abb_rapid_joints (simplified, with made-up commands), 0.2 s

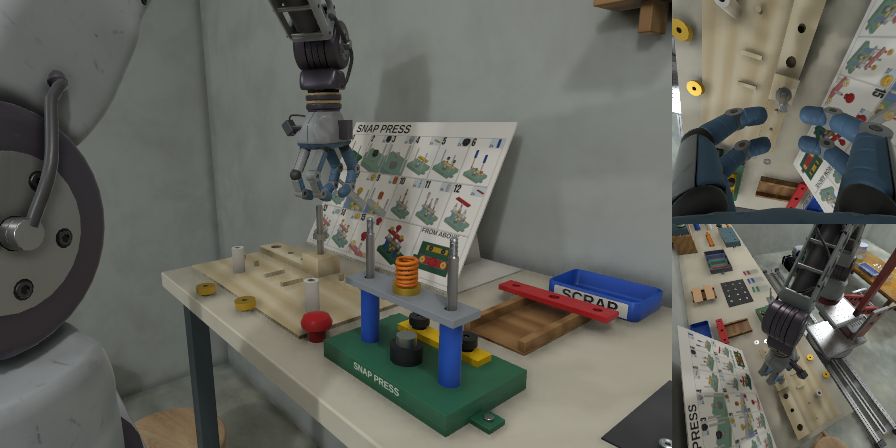R joints -35 35 88 0 58 17, 795 356 961, 0 0 -100, 95 32 0, 31, tips 19 -24 131, 18 24 130, -18 23 131, -18 -23 130. Torso joints 374. Camera 325 -316 1104, 57 79 -22, 81 -59 -2
MoveAbsJ [-35.5,34.7,87.6,-0.1,57.8,17.0], v10, fine, tool0;
g_MoveTo 31.2;
Set_thumb [18.8,-23.7,130.7];
Set_index [18.4,23.6,130.5];
Set_middle [-18.4,23.2,130.8];
Set_ring [-18.4,-23.0,130.3];
Set_torso [373.7];

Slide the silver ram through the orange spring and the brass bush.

MoveAbsJ [-35.5,35.0,87.8,-0.1,57.3,17.0], v20, fine, tool0;
g_MoveTo 28.6;
Set_thumb [18.8,-21.7,130.7];
Set_index [18.4,21.6,130.5];
Set_middle [-18.4,21.2,130.8];
Set_ring [-18.4,-21.0,130.3];
